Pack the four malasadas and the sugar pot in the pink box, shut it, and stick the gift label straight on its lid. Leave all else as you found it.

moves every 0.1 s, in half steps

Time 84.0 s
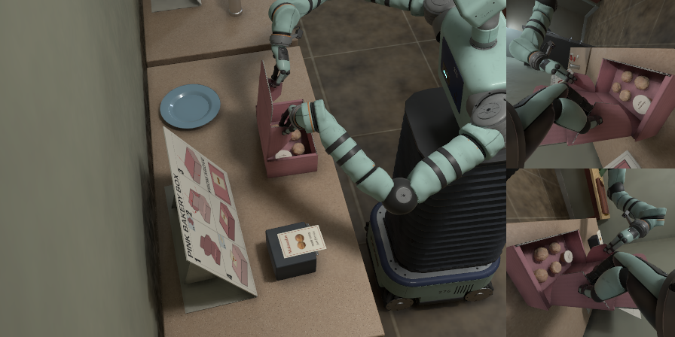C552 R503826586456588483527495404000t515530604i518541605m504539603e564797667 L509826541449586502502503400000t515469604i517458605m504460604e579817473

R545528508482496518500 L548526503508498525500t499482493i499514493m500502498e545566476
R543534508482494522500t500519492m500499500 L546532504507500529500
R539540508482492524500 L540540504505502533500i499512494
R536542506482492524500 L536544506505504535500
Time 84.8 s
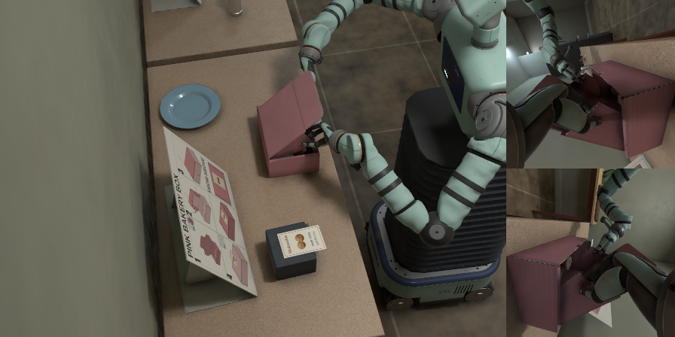C552 R517842588431559459537481409000t512530604i519541605m504540604e582819683 L523842543416553510497513401000t513469604i518458605m503459603e605847468

R502524498489500507500 L504526502503496510500t500483493i499514493
R490490497501494486500 L492492503499492486500
R486466497509492475500 L486468503497488474500e450478519
R488460497509492473500 L486460501497484472500
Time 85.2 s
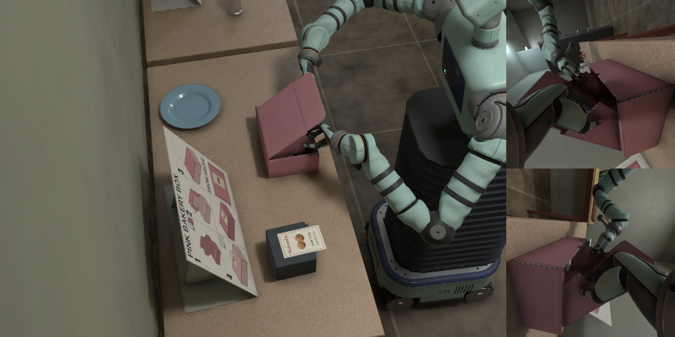C552 R516842588435562457537477410000t511530604i519541605m504540605e581820682 L522842543417556505503513401000t513468604i516458605m503459603e604849471

R492466497508494481500t505519493i497485493 L492468499498486480500i500515493m501503499
L498484498
R504494496 L502494498498498498500
R506496497500498498500 Lt499484494i498514494m500504498
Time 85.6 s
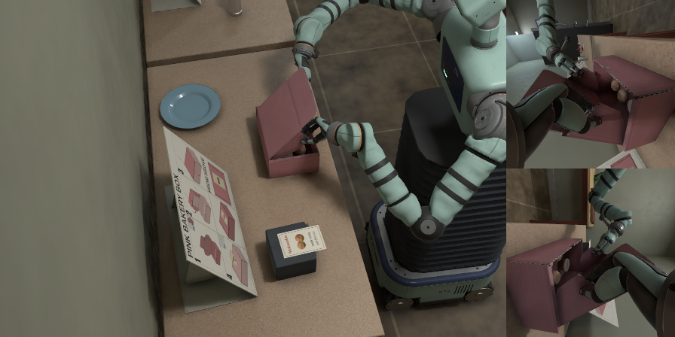C552 R515838588441569458537477410000t512529604i518541605m504540605e579815681 L521838543422563499511512401000t514469604i518458605m504459604e599846472

hold
hold
Lt499482493i497512494m500503498
Rt504516494i498488494m500499499 Lt499485495i497509496m500502499
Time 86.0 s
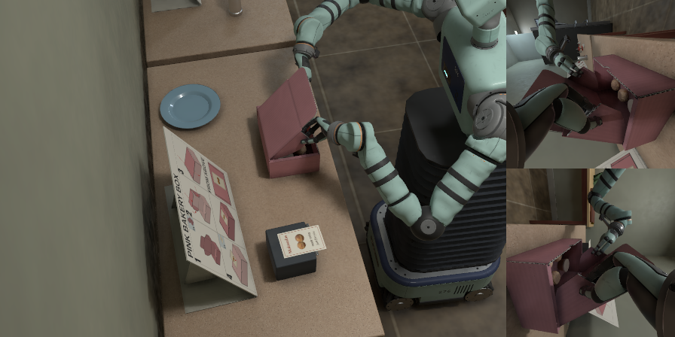C552 R515838588441569458537477410000t512529604i518540605m504540605e578815681 L521838542422563498512512401000t513470604i519459605m504460603e599846472

Rt502506498i499495498 Lt500494499i499503499m500501500
Rt500499500i500501500m500501500 Lt500501500i502500500m500499500
Rm500501500 Lt500502500i501500500
Rt500498500i500502500m500502500 Lt500502499i501499500m500498499
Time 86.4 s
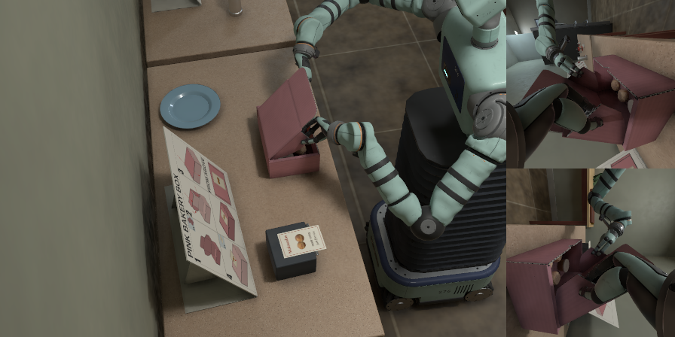C552 R515838588441569458537477410002t512527604i518542605m504541605e578815681 L522838543422563499512512401001t514473605i519459605m504459603e599846472

Rt500498500i500502501m500503500 Lt500501499i500497501m500497500
Rt500496500i500506501m500507501 Lt500503500i501492501m500493501
Rt501491500i500515501m500512501 Lt500508500i500484501m500488502
Rt501492500i500511500 Lt500508500i500487500
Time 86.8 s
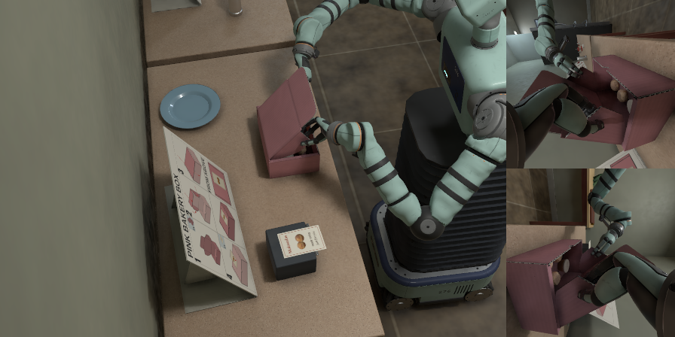C552 R515838588442569458537477410014t512522604i518548607m504549605e578815681 L521838543423563499511512401013t513478605i519452607m504452604e599846473

Rt502493500i500510499m500507500 Lt500507500i499489500m500493501
Rt501500500i500503499 Li499496499
Rt500504500 Lt500501500i499500499m499498500
Rt500506500
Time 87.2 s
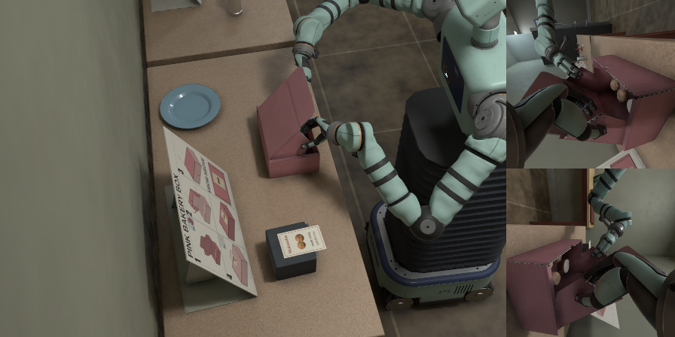C552 R515838588442569458538477410025t513518604i518556606m504555605e578815681 L521838543423563498511512401028t513485604i518444606m504445605e599846473

Lt500498500
R504496500t500503500 L504496500
R517492508500498500500 L520492498500500498500t500497499
R535486515498494498500t500502500 L541486496500498496500t500496499
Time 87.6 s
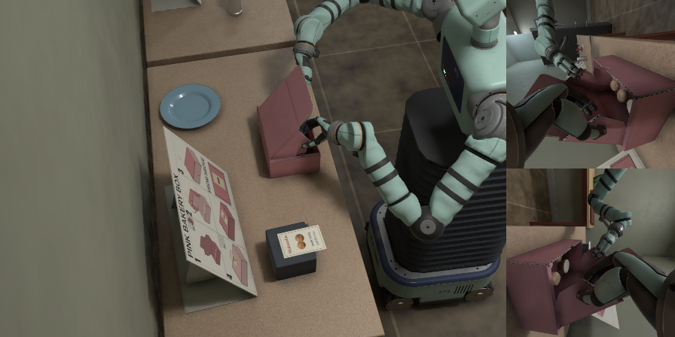C552 R516838589442569457538477411021t513522604i518556606m504555605e579815682 L523838543423564499511512401027t512484604i518445605m503444605e599846472

R550482523498492496500 L557482496500498496500
R558480528499494494500 L565482496500498496500t500498500
R556484526500494496500 L559484496501498494500t500498501
R546488519500494496500 L547488497t500497501e511502491
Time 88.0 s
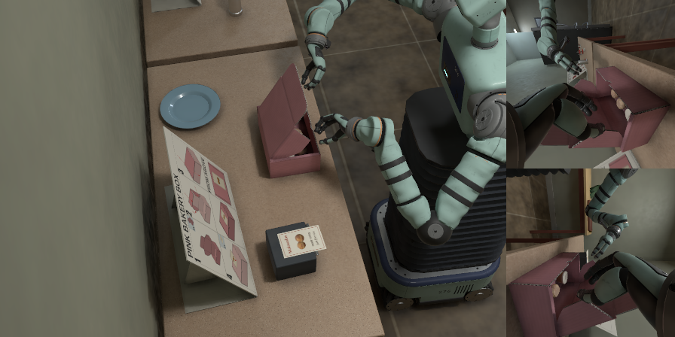C552 R528834594446571454541475413020t513523604i518556606m504556605e587812689 L536835542425566498513512402024t513481604i518445605m503444605e603845468

R527492509 L526494497500498498500t500496500
Lt500497500
hold
hold
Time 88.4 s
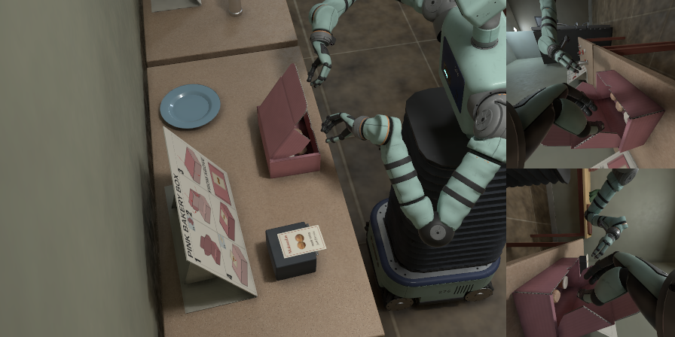C552 R531834595448571453542474413020t513523604i518556606m504556605e589811691 L539834541426567497514512402020t513477604i518445605m503444605e604846468

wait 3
R502496500
hold
hold
R473492513501504494500t500498500i500502499m500502500 L496476516509492495500t500503500i500497500m500498500
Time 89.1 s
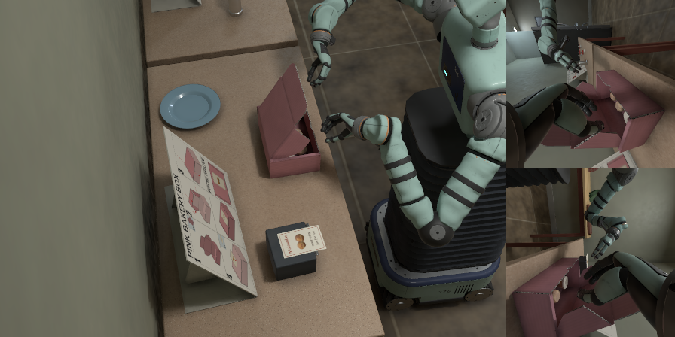C552 R531834595448571453542474413020t513523604i518556606m504556605e589811691 L539834541426567497514512402020t513477604i518445605m503444605e604846467

R443486529503508488500t500495500i500505499m500505500 L489456535517482492500t500505500i500495500m500495500
R428486533504510484500 L486450545521476490500
R423488531504512482500i500503500 L487448549523472490500
R423492523504512482500 L491446547523472492500
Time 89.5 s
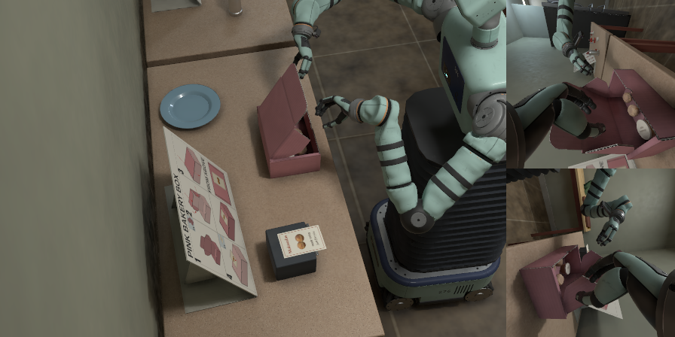C552 R516832602454578458533472410029t513519604i518560605m504560605e582809687 L535825550432573495533524409029t513481604i518440605m503440605e592843479

R427494511504512484500 L496448546523472494500e455492574
R430496501504512484500 L500450544524472496500
R434500494504512484500 L504452541524470498500
R439504484504510484500 L504458537524470500500
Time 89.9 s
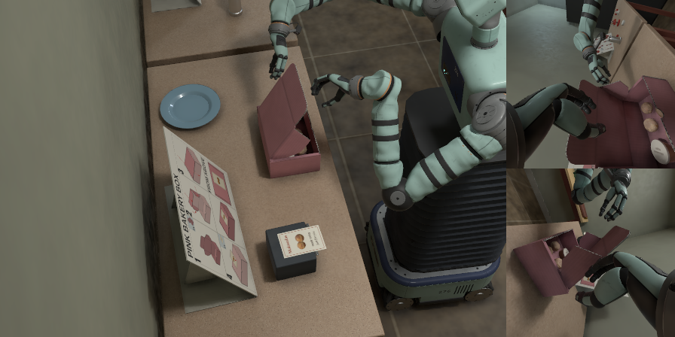C552 R500832604462585463522469407029t513518604i518561605m504560605e572807677 L535814560436577494553538424030t513482604i518440605m503439605e583841495

R444508474506510484500 L505462535524472502500
R451510463505508486500 L503464528524472504500e481486546
R458512454505508486500 L500466522524472504500e476470524
R467516447507508487500 L494470518524472504500e475464512
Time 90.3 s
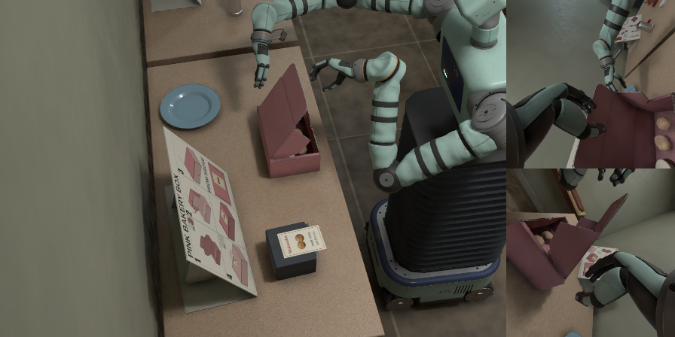C552 R488835597471590467513470405029t513518604i518561605m504560605e562806662 L534807567436577494567551445030t513482604i518440605m503439605e578838507

R476520441507506487500 L488472515523472506500e475462508
R482524440507506487500 L485476513523472508500e477462506
R488528439509506487500 L481480512523472508500e481464506
R496530437509504487500 L479484510525472509500e485470509
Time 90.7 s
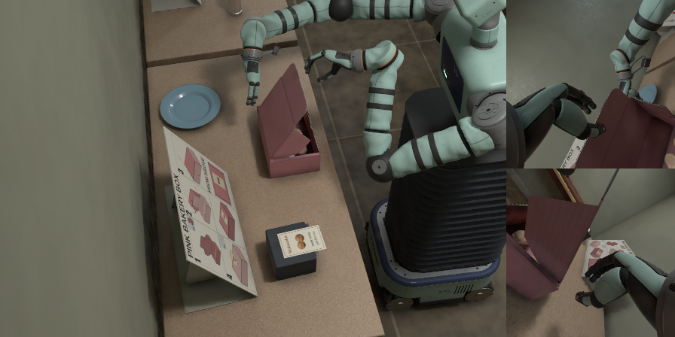C552 R484842584480594474506474404029t513518604i518561605m504560605e556805645 L530802571434575493573562471030t513482604i518440605m503439605e573830510

R502532438507506487500 L479488510525472509500e492486519
R508532440507506487500 L477492510523474508500
R511530447507504489500 L477498510519478508500
R515526465507504493500 L478510504512486505500
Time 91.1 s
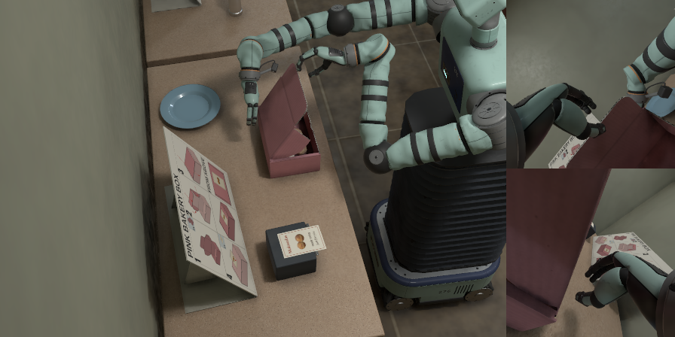C552 R484849572490597479500479402029t513518604i518561605m504560605e554805629 L524801573431572492572569498030t513482604i518440605m503439605e573829516

R518520484504502496500 L480522500506494503500
R518516496500498498500 L482528500502498502500
R520512502 L486528499
L492518497
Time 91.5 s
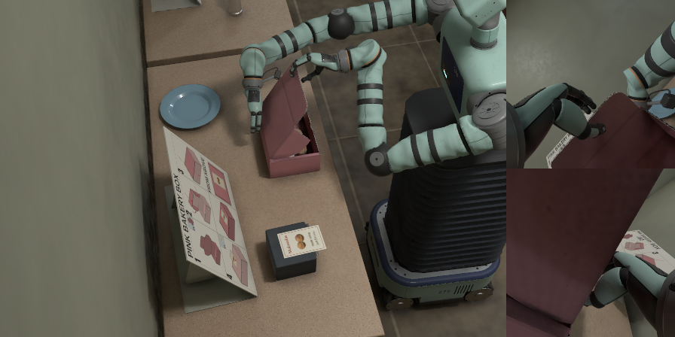C552 R487854570492598480500480402029t513518604i518561605m504560605e555808630 L520807573430571492571570502030t513482604i518440605m503439605e573830513

R508500501
hold
hold
hold
Rt500499500
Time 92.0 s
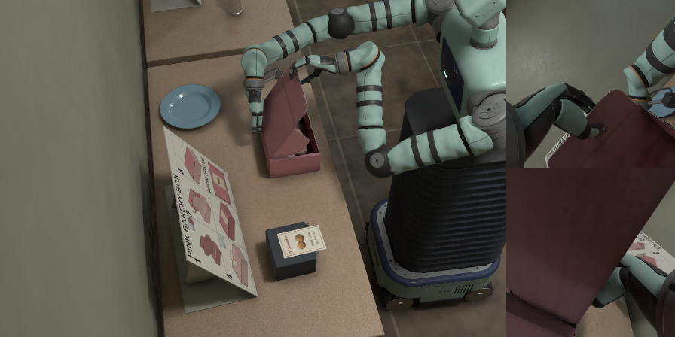C552 R488855570492598480500480402029t513518604i518561605m504560605e555808631 L519808573430571492571570502030t513482604i518440605m503439605e574830513

R506496501
R508496499
hold
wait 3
Lt500495500i500505500m500504500
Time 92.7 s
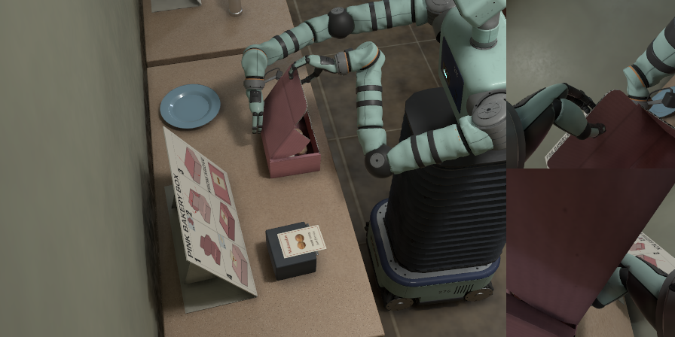C552 R488854570492598480500480402030t512518604i518561605m504560605e555809632 L519808573430571492571570502030t513482604i518440605m503439605e573830513

R504496500 Lt500494500m500505500
Li500505500m500505500
Lt500496500i500505500m500505500
Lt500496500i500505500m500505500
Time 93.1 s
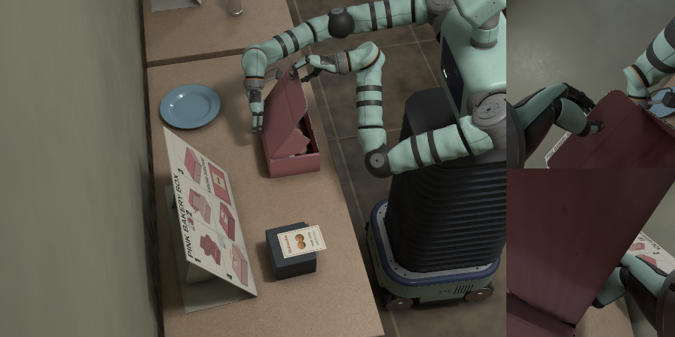C552 R488854570492598480500480402030t512518604i518561605m504560605e555808632 L519808573430571492571570502018t513476604i518446605m503445605e573830513

Lt500496500i500505500m500505500
Lt500496500i500506500m500505500
Lt500496500i500506500m500505500
Rt501500501 Lt500496500i500506500m500505500
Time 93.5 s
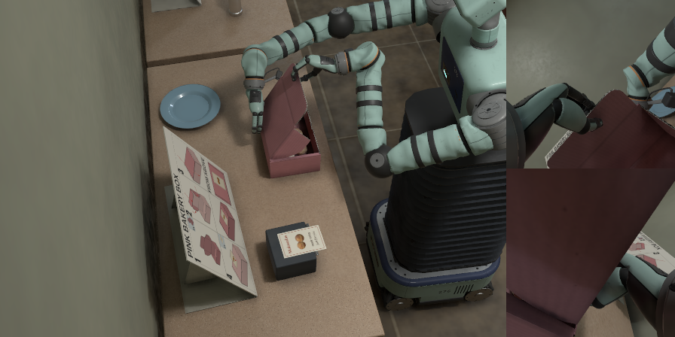C552 R488854570492598480500480402030t512518604i518561605m504560605e555808632 L519808573430571492571570502007t513471605i518452606m503451605e573830513

Lt500496500i500501499m500505500
Lt500495500m500505500
Lt500495500m500504500
Lt500497499i500503499m500501499
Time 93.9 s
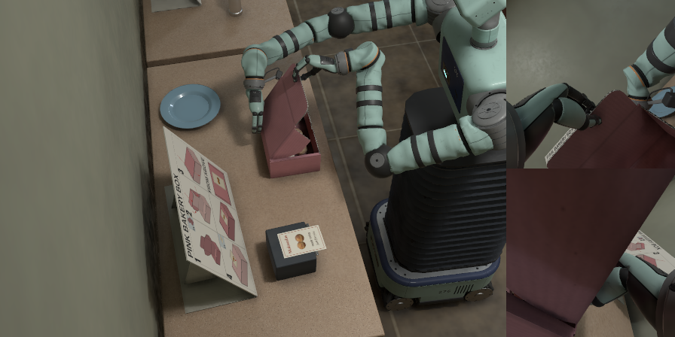C552 R488854570492598480500480402030t513518605i518561605m504560605e555808632 L519808573430571492571570502001t513467605i518453605m503456606e573830513

Rt501501499 Lt501487495i499510497m501504497
Lt502478489i499515494m501508495
Lt503475487i498517493m501509495
Li497517492m501510495
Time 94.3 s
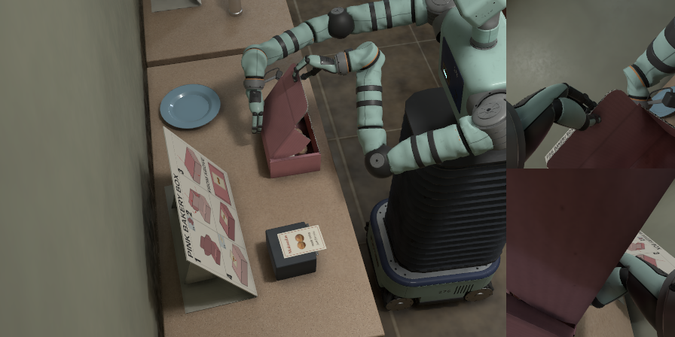C552 R488854570492598480500480402029t513519604i518561605m504560605e555808632 L519808573430571492571570502000t514465604i520455605m504456605e574830513

hold
hold
hold
Rt500499500
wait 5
Rt499500500 L506502501500498504500
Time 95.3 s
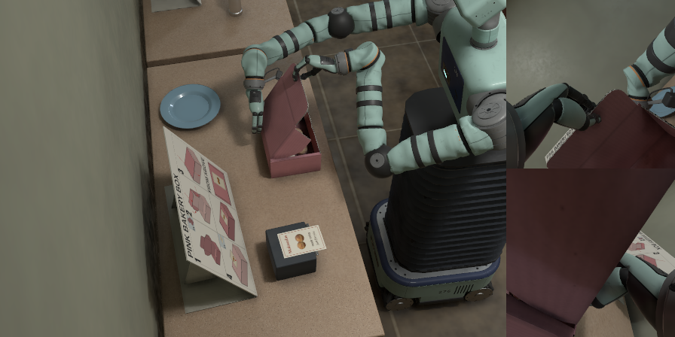C552 R488854570492598480500480402030t513518604i518561605m504560605e555809632 L519808573430571492571570502000t514465604i519455605m506456605e573830513

L514510501498494518500
L520518504499492528500e506508482
L522526504499492532500e506508480
L520530502496494536500e508512483
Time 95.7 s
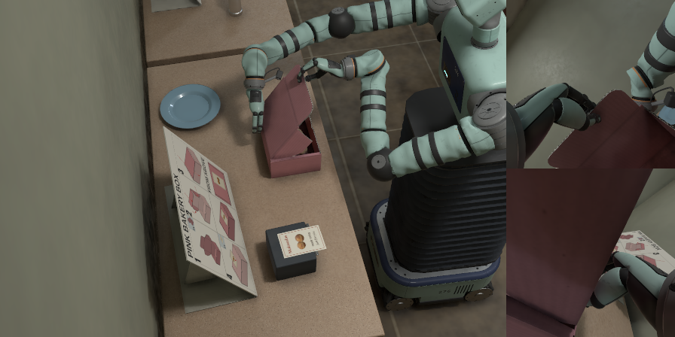C552 R488854570492598480500480402030t512518604i518561605m504560605e555808631 L523811574419557488557582505000t514465604i519455605m506456605e575832511

Rt501500500 L514532501496496536500t503477489m498511494e506514484
L508536501497496534500e505510486
L504540500495496534500
R502498498500500498500t504499501 L500542500493498533500t502477488m496510495
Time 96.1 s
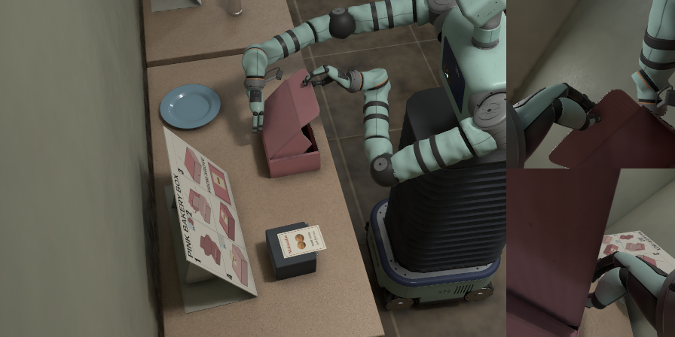C552 R488854570492598480500480402029t508519604i518561605m504560605e555808630 L527816574407532484532595504000t514464604i519455605m508455606e577835508

Rt507499501 L494546499493500533500
Rt509499501 L486550497491500533500
Rt510499501 L480550494491502531500
Rt510499501 L480546494491502527500e500500498
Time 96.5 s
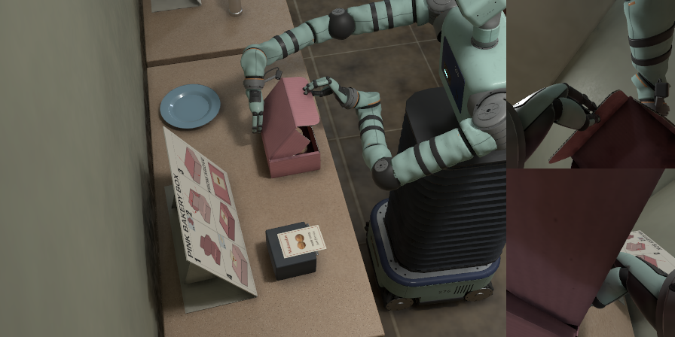C552 R488854570493598480500480402030t510518604i518561605m504560605e555808630 L526825575402506483506600497000t513465604i519455605m502455606e578837507

L481540492490502523500
Rt507500500 L481530492490504517500i497515493m502509495
Rt507500500 L486520495495502508500
hold
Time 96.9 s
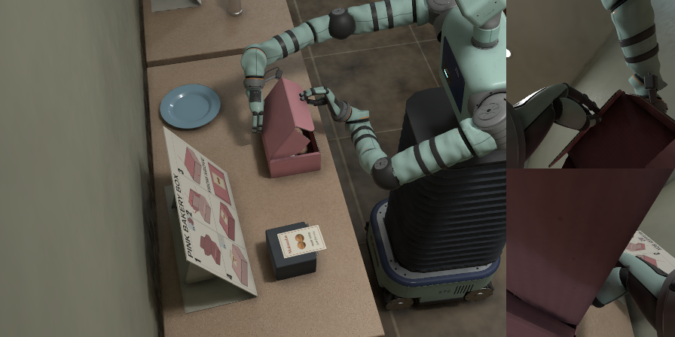C552 R488854570493598481500481402030t512518605i518561605m504560605e555808630 L523830574402489485490599491000t515467604i521454606m502453606e578837508

hold
Rt508500500
Lt500484493i497511495m501507497
Lt500497499i499502499m500501499
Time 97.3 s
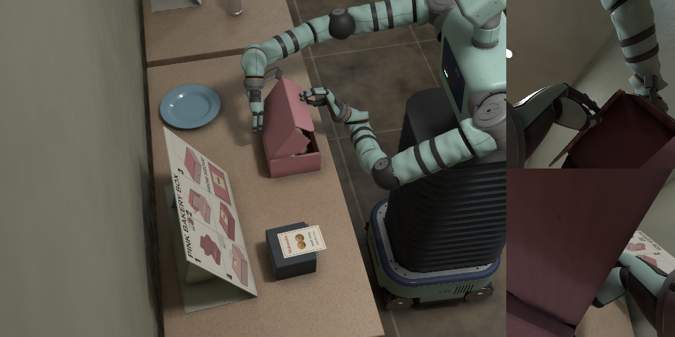C552 R488854570493598481500481402030t513518605i518561605m504560605e555808630 L523831574402489485490599491002t515468604i521454606m502453606e578838508

Lt500501500i500499500m500499500
Li500499500m500499500
Lt500500499i501499500m500498500
Rt504501499 Lt500501500i501498500m500498500
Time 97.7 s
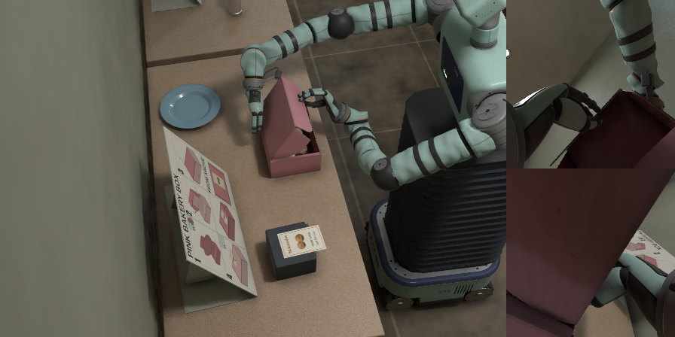C552 R488854570493598481500481402031t515517605i518561605m504560605e555808630 L522831574402491485492599491007t515470605i521451606m502450606e578838508

Lt499506499i500493499m500493499
R506498501t503501499 Lt498513500i499487499m501488499
Rt502500500 Lt498516500i497481498m501486500
Lt499513500i497482498m500488500
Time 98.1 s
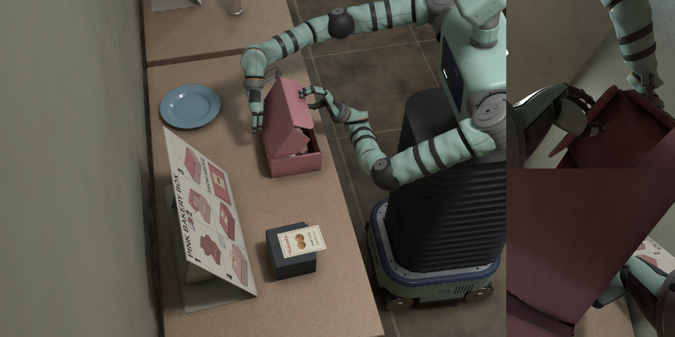C552 R488854570493598481500481402029t516519604i518561605m504560605e555808630 L522831574402491485492599491036t513483605i520434605m503436605e578838508

Rt501499501 Li495487498m501492500
Rt500500501 Li498498500m501496499
Li500505501m502499499
Rt500500501 Li501506502
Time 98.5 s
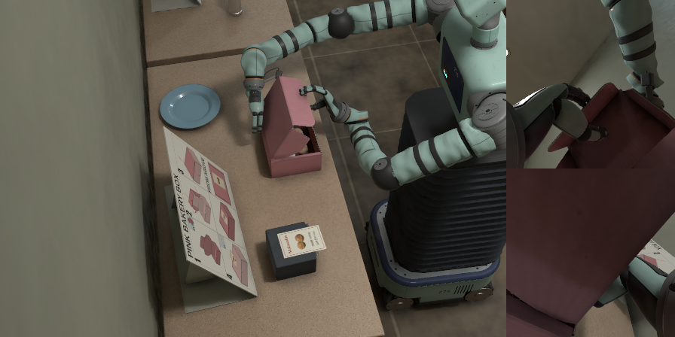C552 R488854570493598481500481402030t514518605i518561605m504560605e555808631 L522831574402491485492599491047t513488604i517429604m504429605e578838508

Rt499500500 Lt499500500i501505501m501502500
Li500505500m500503500
L510500501501500494500i500505500
L533504507504498482500i500505500m500503500
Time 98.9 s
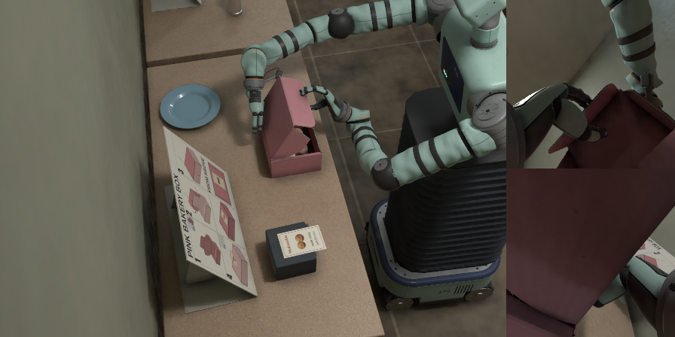C552 R488854570493598481500480402030t513518605i518561605m504560605e555808631 L524832574401495485496600492045t512488604i517431605m504431605e578838507

L553502511507498473500i500505500
L557490512509498469500
L545470508509498467500i501504500e507510507
Rt499500499 L527444507509498467500e497496512
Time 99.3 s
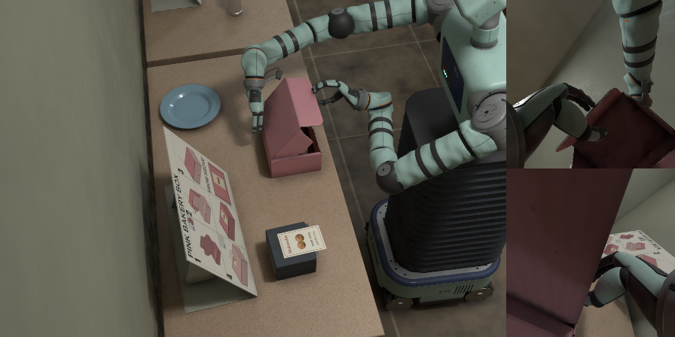C552 R488854570493598480500480402030t513518605i518561605m504560605e555808631 L534829576404521484522598499042t512488604i518435605m504433605e581842508

L514428503509498469500i500501500e492492517
L508428499509498475500i500498500e492490519
L506442499506500482500i500497500
L504468498503500492500i500497500
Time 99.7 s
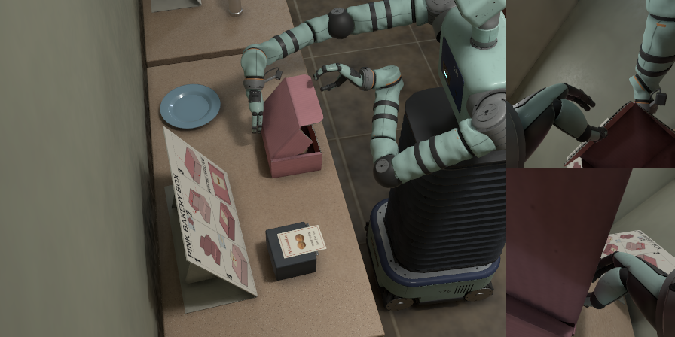C552 R488854570493598480500480402030t512518604i518561605m504560605e555808631 L536816577409539485539592504042t512488604i518434605m504433605e580840512

Rt500500501
L502498498500500500500
L502498498
hold
hold
